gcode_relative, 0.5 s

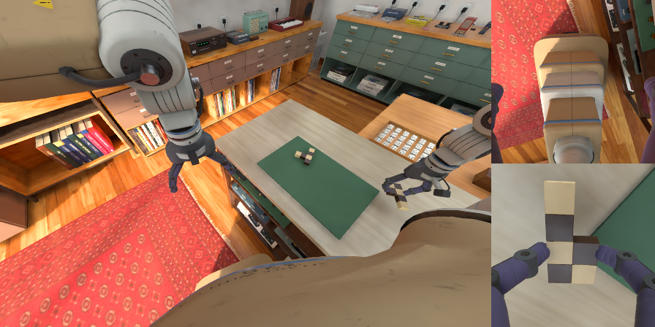R 170 -628 73, 1 1 -100, 58 82 1, 40, tips 0 -29 145, 0 28 146. L 347 -26 235, 0 0 -100, 0 -100 0, 126, tips 0 75 146, 0 -74 147. Base. Camera 100 -49 583, 58 -21 -79, -36 -93 -1

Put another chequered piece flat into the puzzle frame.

T1 G91 G1 X-118.9 Y-59.0 Z0.8 A0.0 B0.0 C24.5 S25.3
T2 G91 G1 X-0.2 Y0.4 Z-0.1
